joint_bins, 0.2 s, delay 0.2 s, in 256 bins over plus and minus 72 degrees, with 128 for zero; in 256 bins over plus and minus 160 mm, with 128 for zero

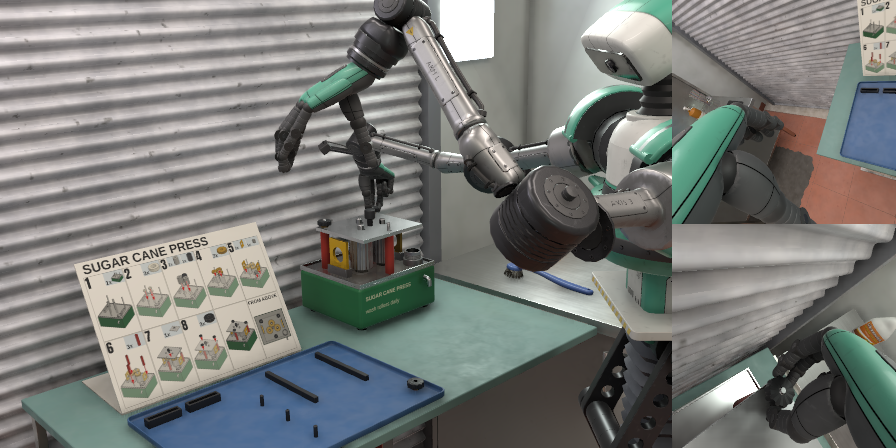R joints 60 41 -9 37 -9 -91 74, 485 -684 229, 0 -1 -100, -28 -96 1, 28, tips 13 25 124, 24 68 125, 5 67 126, -10 40 59, -22 39 54. L joints 89 41 -44 95 62 -109 38, 505 208 526, 0 0 -100, -100 0 0, 96, tips 15 12 123, 21 -106 124, 4 -106 125, -13 -107 122, -28 -104 102. Torso joints 447. Base. Camera 403 1315 739, 8 -96 -26, -100 -8 -4

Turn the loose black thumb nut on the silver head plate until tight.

110 135 138 145 149 141 98 89 128 128 128 128 128 128 128 128 128 128 127 129 128 128 128 128 128 128 128 128 128 128 255 128 128 128 128 128 128 128 128 128 128 128 128 128 128 128 128 128 128 128
